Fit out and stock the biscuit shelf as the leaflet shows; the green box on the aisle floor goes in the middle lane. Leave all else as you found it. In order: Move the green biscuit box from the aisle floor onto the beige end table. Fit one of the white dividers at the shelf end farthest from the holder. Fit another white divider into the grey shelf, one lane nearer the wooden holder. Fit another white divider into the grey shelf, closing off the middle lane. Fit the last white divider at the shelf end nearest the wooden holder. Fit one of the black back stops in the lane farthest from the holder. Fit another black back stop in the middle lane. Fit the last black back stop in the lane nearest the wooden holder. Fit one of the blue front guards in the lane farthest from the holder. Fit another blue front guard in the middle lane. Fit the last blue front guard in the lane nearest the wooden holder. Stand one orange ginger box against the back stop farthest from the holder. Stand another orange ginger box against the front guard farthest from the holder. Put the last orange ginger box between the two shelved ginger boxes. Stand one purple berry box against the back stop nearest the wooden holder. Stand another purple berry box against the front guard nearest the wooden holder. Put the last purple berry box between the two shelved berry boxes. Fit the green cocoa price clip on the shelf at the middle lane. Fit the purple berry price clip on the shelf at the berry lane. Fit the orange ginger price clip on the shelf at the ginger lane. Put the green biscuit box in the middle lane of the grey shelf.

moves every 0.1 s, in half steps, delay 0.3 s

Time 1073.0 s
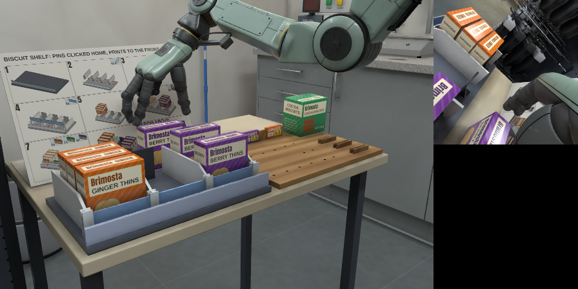C518 R467558483491599512419500442115t520487648i531620651m508625650r486548580e559516444

R502538499t500504501i500500499m500497500
R500532500t500508501i500497499m500493500
R500520500t500511501i500498500m500490500
Rt500504501i500505499m500490500
Ri500503500m500501500r500500499
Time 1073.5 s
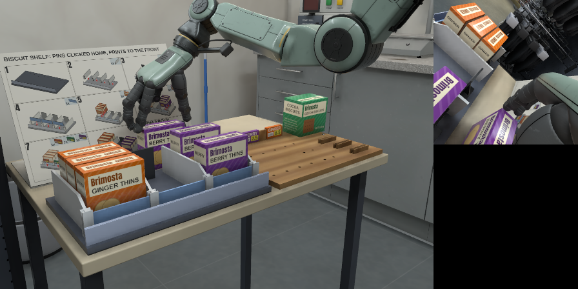C518 R467563483491599512419500442115t520488648i531620651m508625650r486548580e559517443

Rt501508504i500499501m500499501r500500497
Rt501512503i500494502m500497501r500500496
Ri500494502
Rt500511502i500492501m500495500r500500497
Rr500500497
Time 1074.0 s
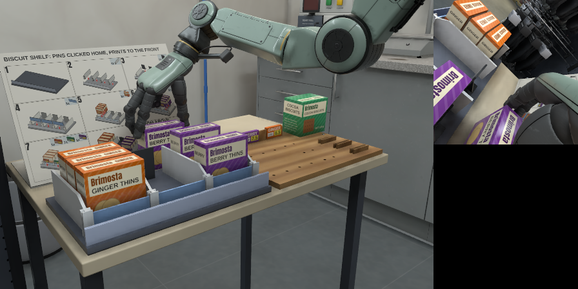C518 R467565483491599512419500442107t520494649i531622650m508619650r486548579e559517443

R500498500r500500497
R501494502502500499500r500501497
R501490502r500501497
R500482500
R499470498t501512502i499497500r500501497
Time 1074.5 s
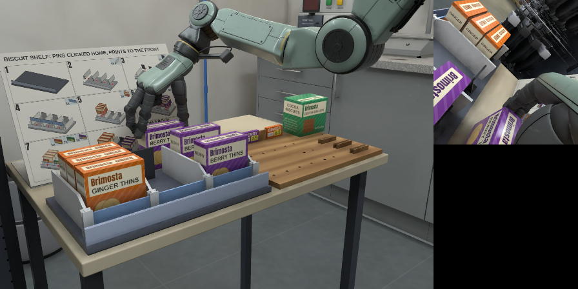C518 R467565483490599512419499442102t519495650i531618651m508615650r486548573e560517443

R503448497
R508416493
R519398482r500501498
R535396464
R554414446
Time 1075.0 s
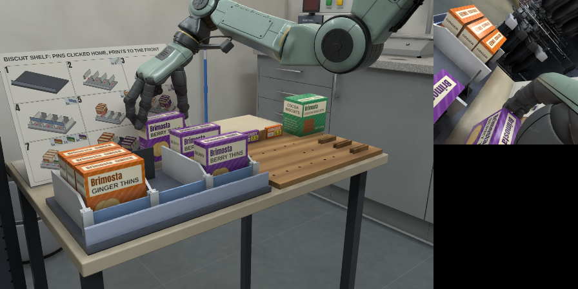C518 R467558483491599513419500442101t519495650i530617652m508615650r486550569e559517443

R572444428499498498500
R581474418
R581496418
R570508431497498499500
R548510453
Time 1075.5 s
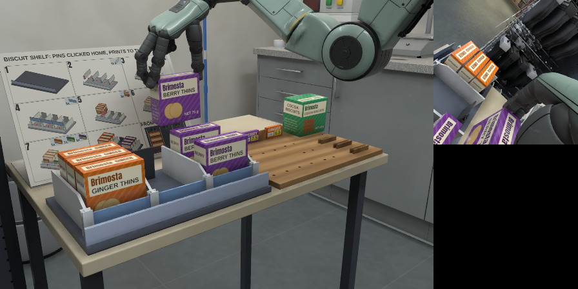C518 R479534471490599514419500441101t519495650i530617652m508615650r486551567e564521439

R528508472
hold
hold
R500500500499498498500
hold
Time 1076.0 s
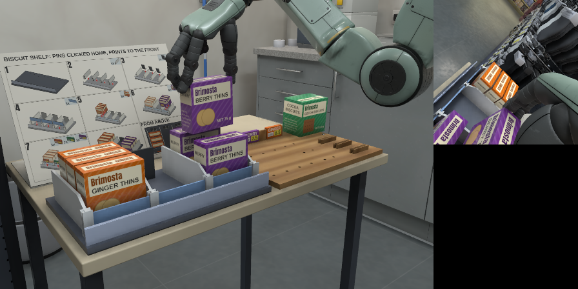C518 R495535456490599513420499441101t519495650i530617652m508615650r486551567e576529427

hold
R500510500496502501500
R500526500493504505500
R501554502
R501576502
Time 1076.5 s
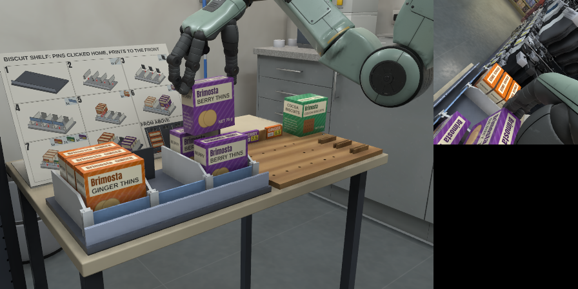C518 R495535455491599513420500440101t519495650i530617652m508615650r486551567e576528428

R502588499
R500586500
R500564500
R502538499
R502524499
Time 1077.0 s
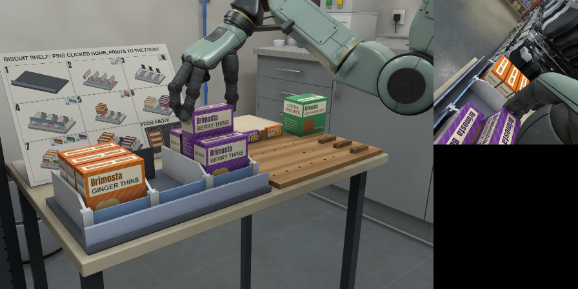C518 R495551455489599509419497441101t519495650i530617652m508615650r486551567e583531423

R500516500t501508502i500499500
Rt500503500m500499500
Rt500501500i500501500m500501500
Rt500501500
Rt500500501i500502499m500502500
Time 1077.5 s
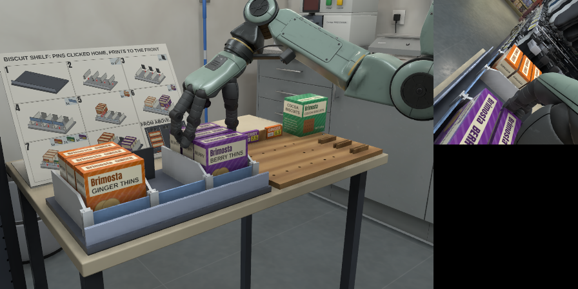C518 R495562455488599510419496441102t519495650i530617652m508614650r486551567e586532420

Rm500502500
Rt500499500i500501500m500504500
Rt501500500
R501500502
R500486500i500502499
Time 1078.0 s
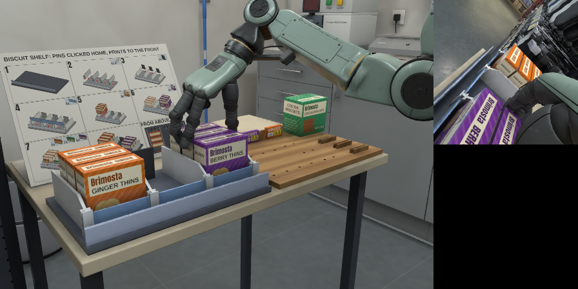C518 R495562455488599510419496441107t519491648i530618651m508616650r486551567e586532420

R500466500
R500456500
R500454500t500499500i501506499m500504500r500498505
R500470500t500498500i501508498m500506500r500499506
R500490500500500500500t500498500i501508498r500499506
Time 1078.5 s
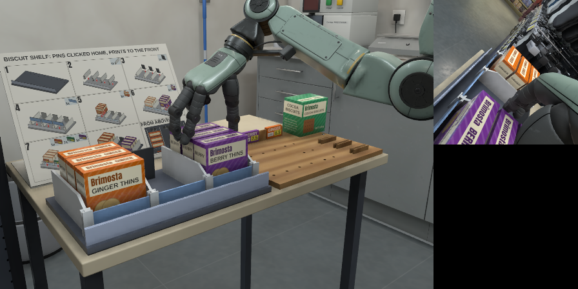C518 R495559455489599510419497441108t520491649i530616652m508619650r486551567e585532421

R500498500t500498500r500499507
Rr500499506
Rr500499505
Ri499502499m499496500
Ri496502499m498475495
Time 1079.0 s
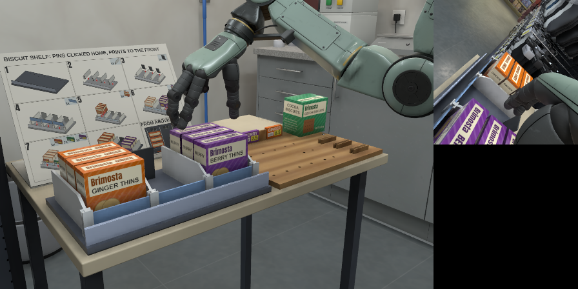C518 R495552455488599510419497441115t520489648i531623650m508625650r486549574e584532422

Rt500499500i492503498m498443476
Ri492504498m500435449
Ri493504498m501457449
Rm501483467
hold
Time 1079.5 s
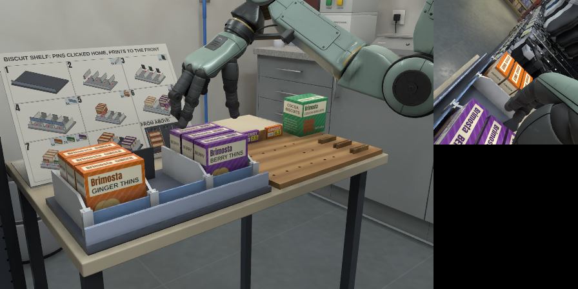C518 R495552455488599510419497441102t520488647i527621650m507597645r486548579e584531422

Rm500498494
hold
B498500500
B490500500
B477500500
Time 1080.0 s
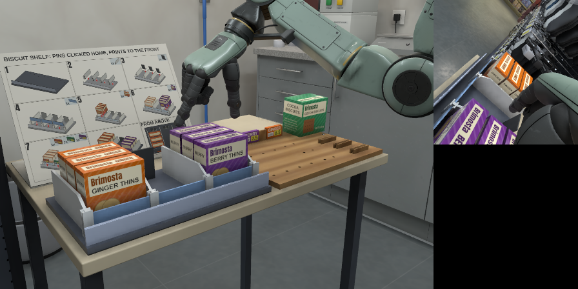C518 R495552455488599510419497441082t520487647i520623649m507553593r486548579e584531422

B465500501
B456500502
B451500502
B451500501
B457500501
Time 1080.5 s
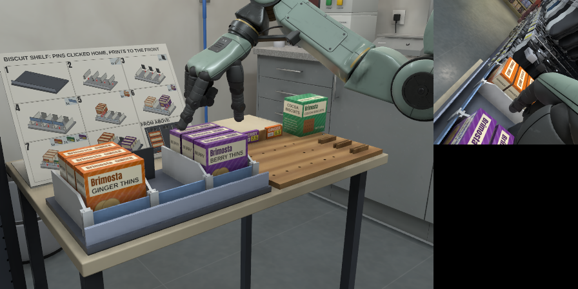C518 R497553448489599510419496442082t520487647i520624649m507552590r486548579e586531413

B466500501
B479500500
hold
hold
hold
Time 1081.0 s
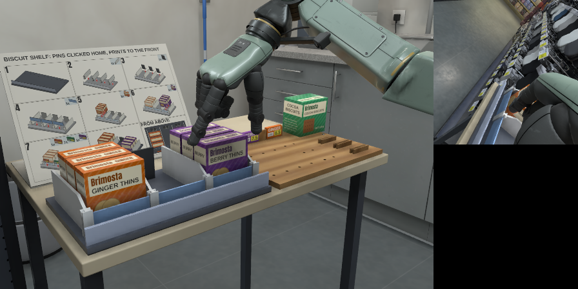C518 R504552423488599510419497441082t520487647i520624649m507552590r486548579e593532390

hold
hold
hold
hold
hold
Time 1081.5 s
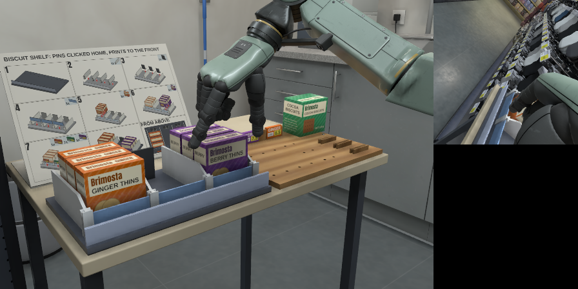C518 R504553422489599510419496441082t520487647i520624649m507552590r486548579e593532388

hold
hold
hold
R500494500
R499488503t500506501i500498500
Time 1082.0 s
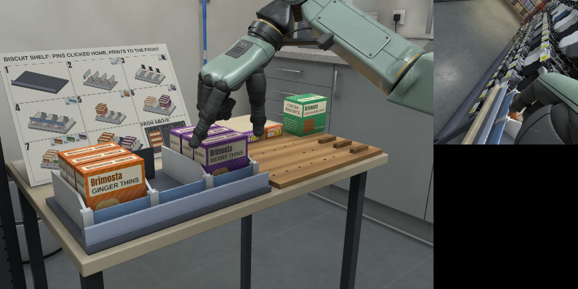C518 R504553422489599510419496442082t520487647i520624649m507552590r486548579e593532388

R500484511500506500500t500510501i500495501
R501484519499512503500t500512501i500492501
R501490530499516503500t500511500i500493499
R500498539499520503500t500511500i500496498
R500504548498526505500t500511500
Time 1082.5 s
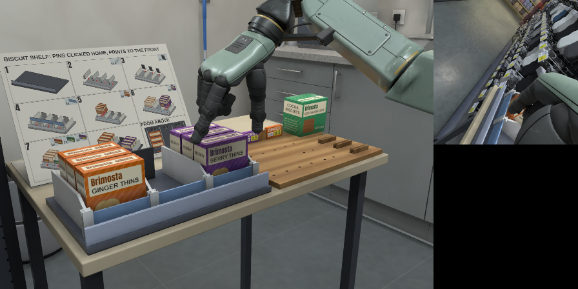C518 R504550423489599510418496443074t520492648i520618650m507552590r486548579e592531389

R502508553498530505500t500511500i500496499
R502510553498530505500t500512500i500493500
R501510551498530505500t500511500i500490500
R501508551500530504500t500510500i500489500
R500508554500530504500t500509500i500489500
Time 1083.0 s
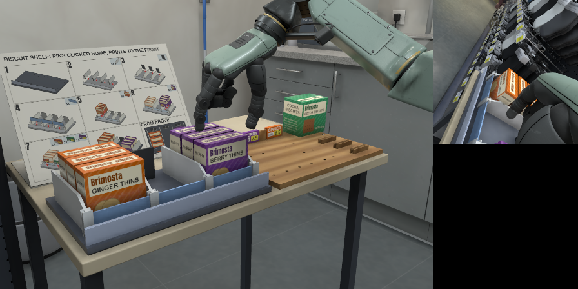C518 R504550434487599511408492462052t520509649i520609650m507552590r486548579e594531390

R500510554498530505500t500508500i500489500
R500510554500530504500t500508500i500489500
R501508551500530506500t500509500i500489500
R501508551500530506500t499509500i500489500
R501508551500528504500t500504500
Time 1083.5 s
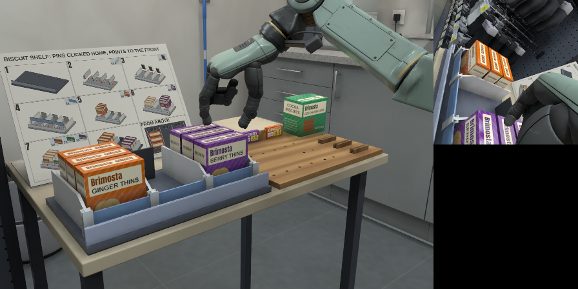C518 R504552449486598512401487490029t520524649i520593650m507552590r486548579e595531391

R499508552498528505500t500503499i500496499m500501499
R500508554498530505500t500499500i500499500m500501500
R500508554500530504500t500502500i500497500
R499508552500530504500
R501510551498530505500t500501500i500499500
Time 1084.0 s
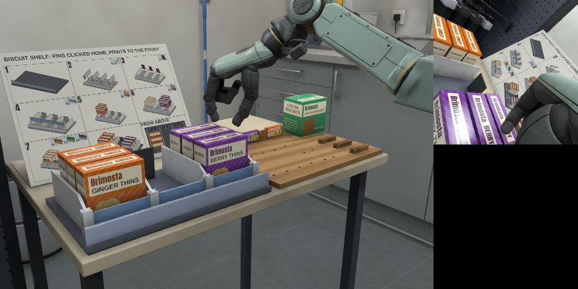C518 R504555464485598514403483518012t519534649i520580650m507552590r486548579e595531393

R501508551500530504500t501506499i501495499m500500499r500500499
R499508552500530504500t500501500i500499500m501500500r500500501
R499508552500530504500t500502500i500498500
R499510552500530504500t500505499i501494499m500500498r500500498
R499514552498530505500t500499500i500501500m499500500r501500500
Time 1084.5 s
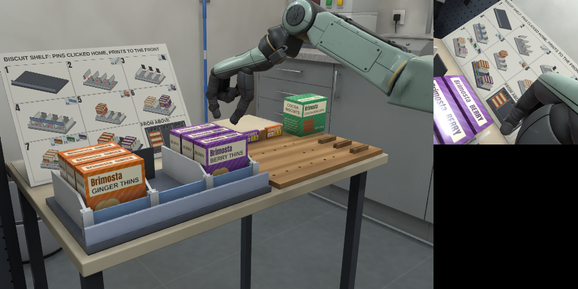C518 R504557478485598516413479545010t520536648i521577650m508553590r486548579e594530396

R499520552498530505500i500501500r500500501
R500528549500528504500r500500502
R500536543501526504500m500500501
R499540530501518502500
R498538518501510502500
